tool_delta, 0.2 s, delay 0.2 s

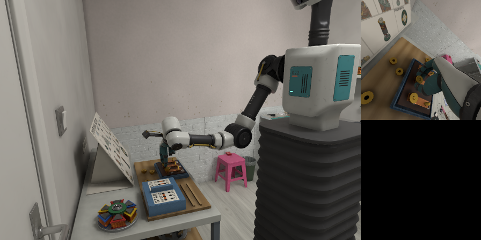R -83 432 982, -1 100 -1, -22 1 97, 18, tips 16 31 124, 24 63 125, 6 63 125, -10 43 56, -22 42 51. Base. Camera 493, -1 23 97, 100 3 0

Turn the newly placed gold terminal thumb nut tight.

R500499500499500543505t500497500i500503500m500503500r500500500l500500500 B500500500
